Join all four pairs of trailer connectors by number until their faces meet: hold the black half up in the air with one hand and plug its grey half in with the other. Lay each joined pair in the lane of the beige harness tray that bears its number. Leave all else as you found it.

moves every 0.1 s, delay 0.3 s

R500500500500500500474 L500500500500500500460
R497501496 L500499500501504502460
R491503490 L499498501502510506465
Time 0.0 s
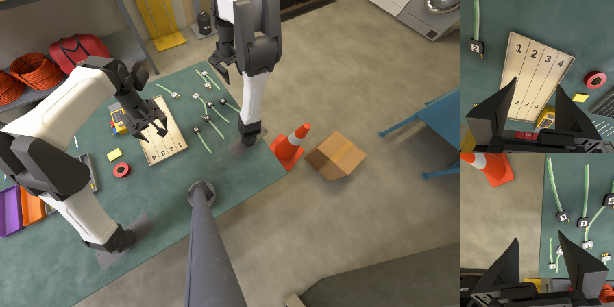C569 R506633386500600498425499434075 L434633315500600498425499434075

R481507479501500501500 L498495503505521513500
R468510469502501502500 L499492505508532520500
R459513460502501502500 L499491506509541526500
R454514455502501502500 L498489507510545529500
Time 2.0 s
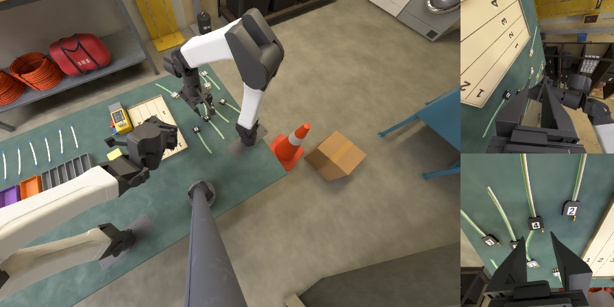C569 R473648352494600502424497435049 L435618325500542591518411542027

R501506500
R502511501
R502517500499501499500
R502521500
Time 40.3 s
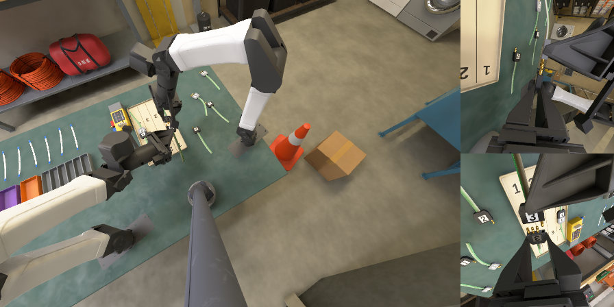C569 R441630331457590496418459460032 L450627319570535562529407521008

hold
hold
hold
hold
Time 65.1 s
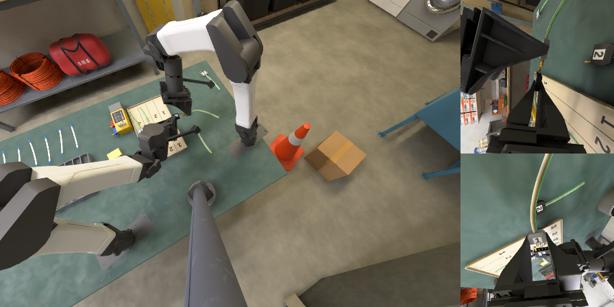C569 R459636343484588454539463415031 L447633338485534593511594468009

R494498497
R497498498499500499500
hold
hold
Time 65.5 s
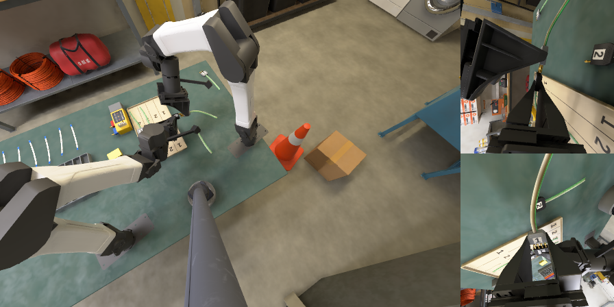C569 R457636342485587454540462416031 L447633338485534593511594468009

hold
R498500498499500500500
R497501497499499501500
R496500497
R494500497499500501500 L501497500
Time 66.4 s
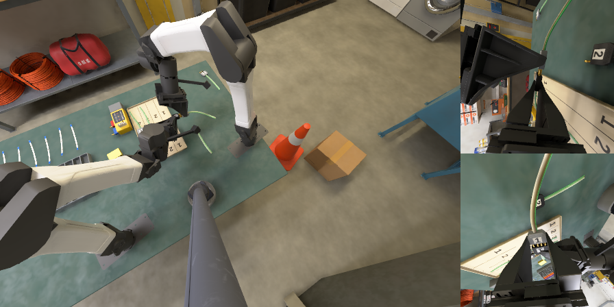C569 R455636341485587453540462417031 L447633338485534593511594468009

R483497495
hold
R481496495498499508500 L517491500503507496500
R470494492496495515500 L528488499504511494500
R458491489495493521500 L539484498504515492500
R455489488494499520500 L543483497505517492500
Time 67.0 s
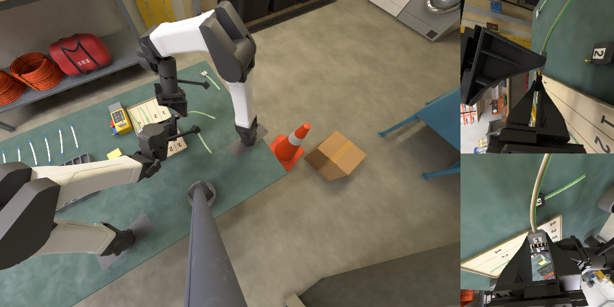C569 R455636341485587453540462417031 L447634338485534593511594467009

R450485485493505520500 L549480496505520491500
R428475479490500533500 L571472491507530488500
R404463472487491548500 L595463483509541484500
R387451465485487559500 L614456476510550481500
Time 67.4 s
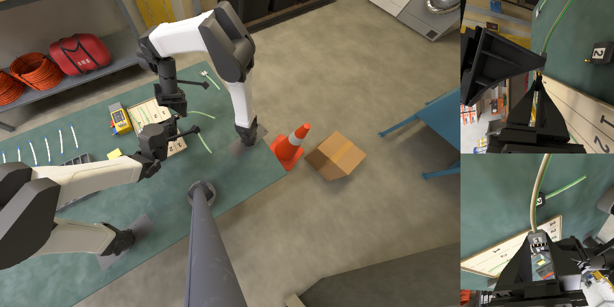C569 R454636341485586452542462418031 L447634338486534593512594467009

R375439460482485567500 L630449468511557478500
R369430457480483572500 L640444462512562476500
R364423454479480576500 L648439456513566475500
R361418453479480579500 L651437454513568475500
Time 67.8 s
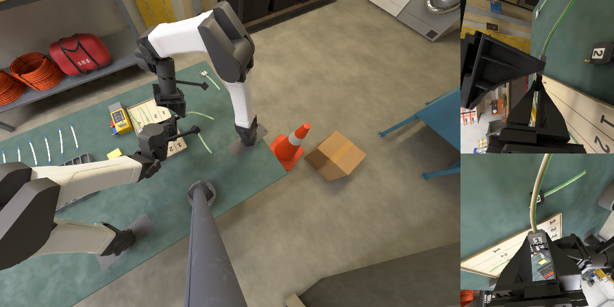C569 R452636340484586451541461417031 L448633338488534593511594468009

R364419454479480578500 L649438454
R383437464483485566500 L627448466511556479500
R407457475488490550500 L599460479509542483500
R435474484493494534500 L567473489506528488500
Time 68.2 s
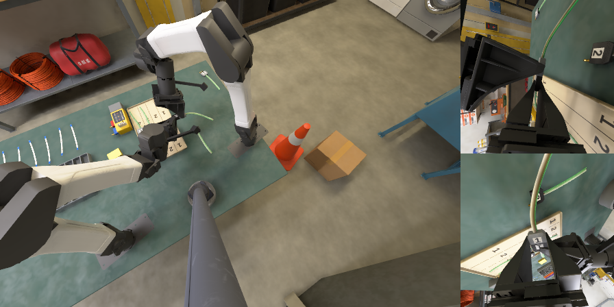C569 R451636339483585450541460418031 L449633338489533594512594468009

R463487492497497519500 L536484496504515493500
R487493497500499507500 L511491500502505498500
R507498501502500497500 L491497502501497501500
R517499503503500492500 L482499503501493503500
R522500504503500489500 L477500502500491504500
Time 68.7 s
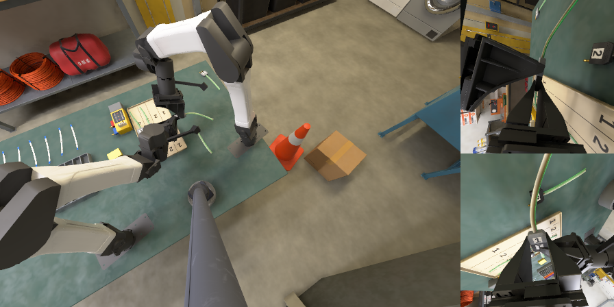C569 R452636340485586452540461417031 L447634338486534593512594467009

R523500503503499489500 L478500501500491504500
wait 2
R510499500501499495500 L492496501501496502500
R500498498500499500500 L503493501502501500518
R498497498500499501500 L504493501502501499500
R499498499 L502493501
hold
R501498500500500500500 L500494500
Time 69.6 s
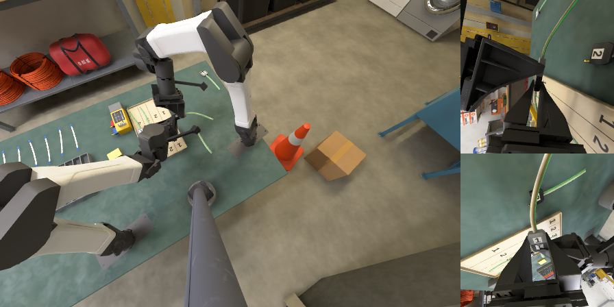C569 R452636340485587452540461417031 L447634338485534593512594467024

L501491495
R500498499500500500500 L502487487501500500500
R497498499501505499500 L499482474501501501500
R494498501503512498500 L493478464500503502500
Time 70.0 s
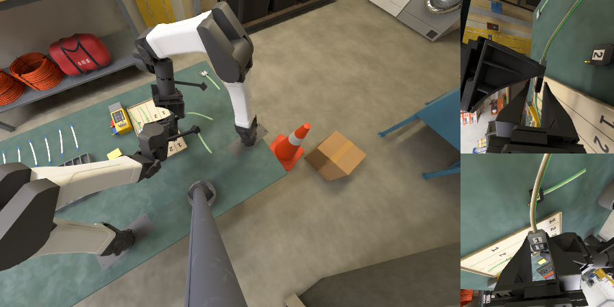C569 R452636340485587452540461417031 L447633338485534593512594468027

R488498503506523496500 L479472459499506502500
R484498502508532494500 L465471459498509503500
R481498502508538493500 L457475460497512505500
R480498502509541493500 L454480462496512506500
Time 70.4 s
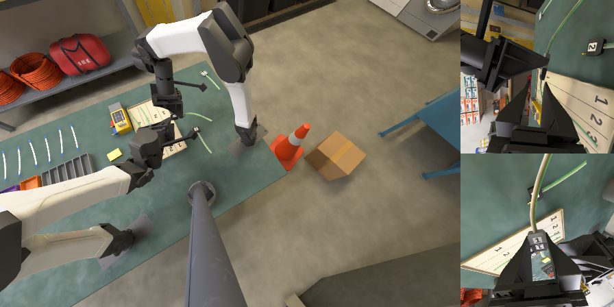C569 R451636340483587454534462414031 L446627330486533593511594468027

R479498503509542493500 L462487469496510505500
R479497503509542493500 L473493477497508504500
R479496504509543493500 L484500487
R478497504510542493500
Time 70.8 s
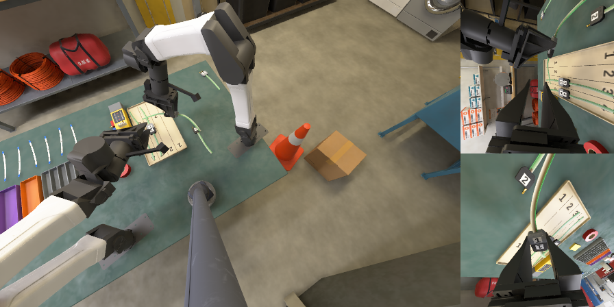C569 R444636341475594477482472406031 L430614315498534594500594466027

R480501504509540493500 L498502498499500500500
R482505502508536494500
R488512501506527495500 L499501499
R492518500504518497500
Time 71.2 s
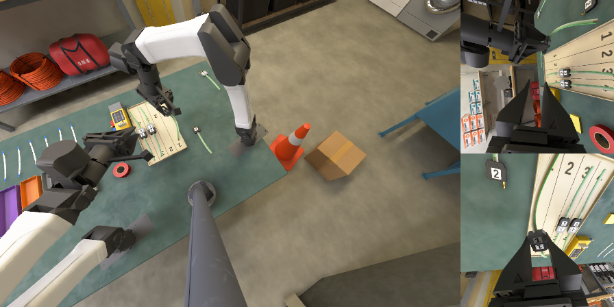C569 R437635342478598502432487428031 L424613311502536593496593464027

R496519500502510498500
R498516500
R499510500
hold
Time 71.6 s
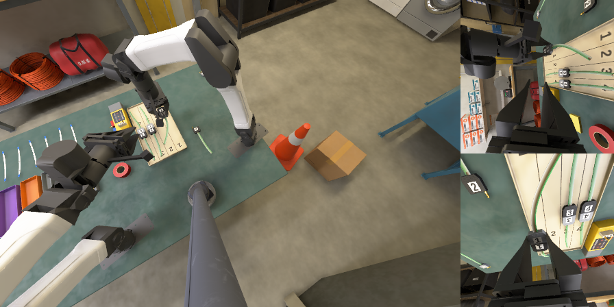C569 R432640343487598515412495453031 L424613310502537593496593464027

hold
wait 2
R503505502501498500500
R507509504502496500500
R511514506502493500500
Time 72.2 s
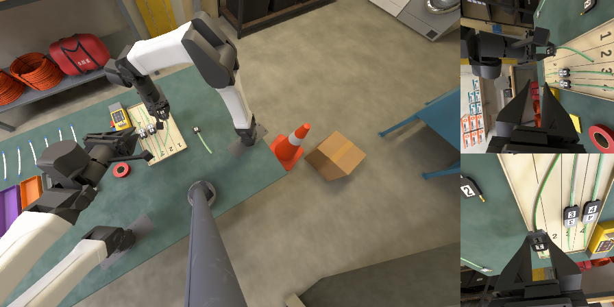C569 R432643343487598516411496454031 L424614310502537593496593464027

R513516509503492501500
R508515508503494501500
R501512503
R492507498501500502500
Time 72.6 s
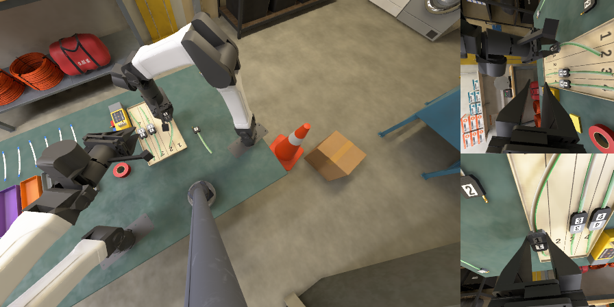C569 R435646344487598516413497450031 L424614310502537593496593464027

R488506496501502501500
R488507494500503500500
R488508494500503500500
R491508496500504500500
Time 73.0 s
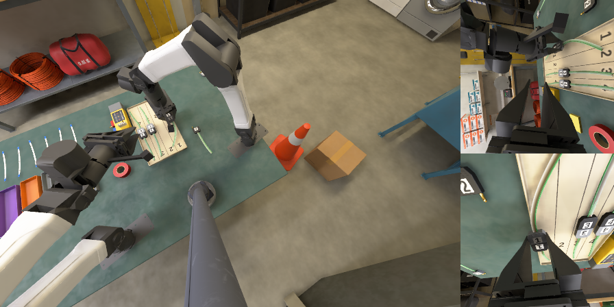C569 R435651345485597518416497446031 L424614310502537593496593464027

R493508498501505501500
R495507500501505501500
R496506500
R498504500500502500500
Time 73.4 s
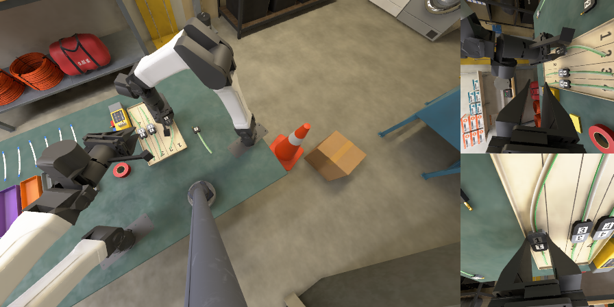C569 R432654343487597518413498450031 L424614310502537593496593464027

R500503499
R500502499
hold
R500502500500500500510
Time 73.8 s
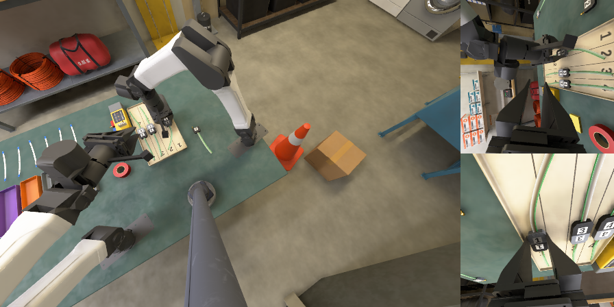C569 R431656343487597519411497454031 L424614310502537593496593464027

R500502499500500500505
R500501498
R501498500
R501494500
R500485499
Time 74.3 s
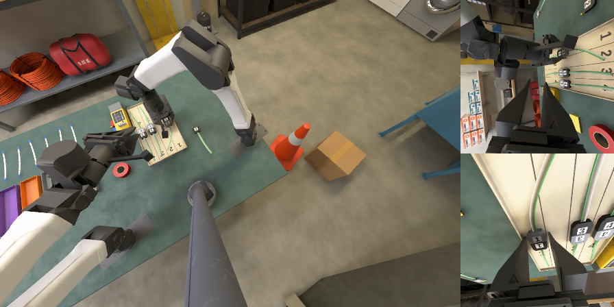C569 R431656343486597519411497454037 L424614310502537593496593464027

R499475499
R504468497499500500500
R514467496498500500500
R530476492495500498500
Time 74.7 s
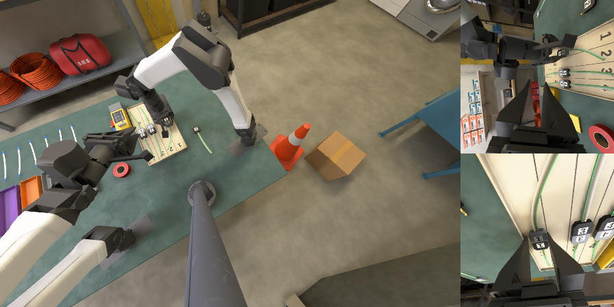C569 R432655343488597519411498454036 L424614310502537593496593464027

R544486490493500497513
R557496488491500496500
R560502487491500495500
R552507489492500496500
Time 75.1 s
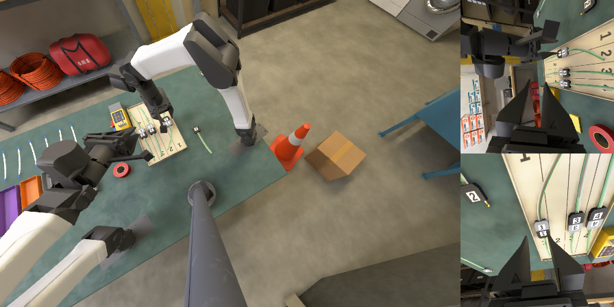C569 R436644341488598516411497454036 L424614310502537593496593464027

R540511492494500497500
R525513495496500498500
R512512498
R504507500
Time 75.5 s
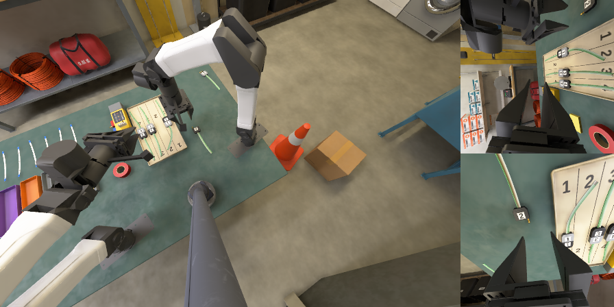C569 R457644337494600506411497454049 L424614310502537593496593464027

hold
hold
hold
R500505500
